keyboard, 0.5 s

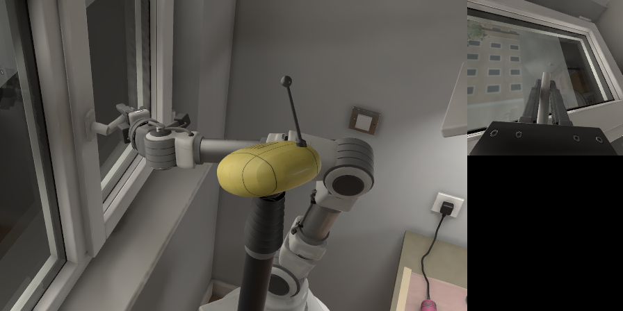R -171 888 1087, -42 36 84, 18 93 -31, 17. Camera 2377, 5 67 74, 100 -8 0

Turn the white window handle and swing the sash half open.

> r28 s1 i12 l4 x17
